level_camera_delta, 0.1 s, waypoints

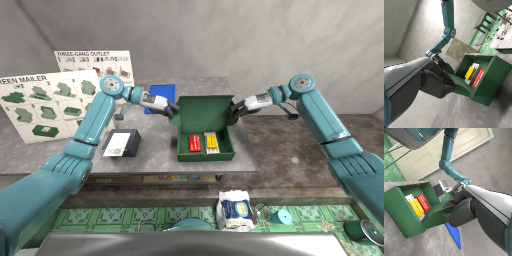R 180 376 379, -45 86 23, -88 -39 -27, 0, tips 16 39 122, 22 49 124, 4 57 123. L -83 376 378, 45 86 23, -88 39 26, 1, tips 13 -40 123, 21 -49 124, 4 -62 123. Base. Head 0 50. Camera 1392, 0 77 64, 100 0 0

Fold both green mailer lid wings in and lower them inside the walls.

R476502490500535500500t506525488i497482490m500497499 L525502491500465499499t508473487i498519489m500502499 B500500500 E501501
